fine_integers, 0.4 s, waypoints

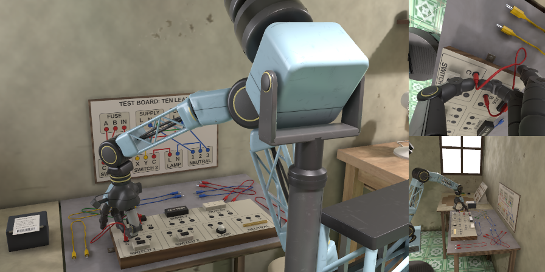R 612 259 887, 4 -5 -100, 99 15 3, 4, tips 0 -16 158, 30 95 176, 0 12 160, -30 95 176. Camera -469 645 1519, 82 -51 -27, -53 -85 0
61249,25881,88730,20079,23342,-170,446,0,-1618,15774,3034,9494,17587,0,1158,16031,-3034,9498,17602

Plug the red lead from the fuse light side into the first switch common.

61272,25883,88548,20069,23349,-224,574,0,-1718,15800,3034,9567,17572,0,1236,16080,-3034,9572,17586
